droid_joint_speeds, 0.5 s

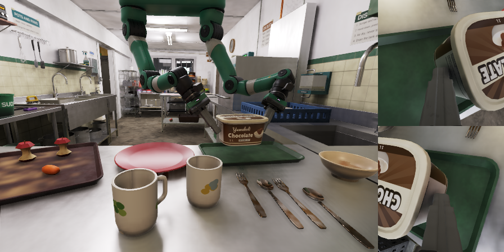R joints -35 30 71 -159 67 18, 407 181 102, 26 59 -76, 33 -80 -50, 0. L joints 45 24 81 -138 104 -34, 382 357 105, 43 -48 -76, -11 -87 49, 0. Torso joints 566. Base. Camera 1045 64 265, -97 2 -23, 2 100 2

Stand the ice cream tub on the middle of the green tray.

[-0.07, 0.13, -0.52, 0.07, -0.39, -0.12, 1.00, 0.07, 0.09, -0.42, -0.05, -0.22, -0.28, 1.00, 0.000, 0.000, 0.000, 0.000]
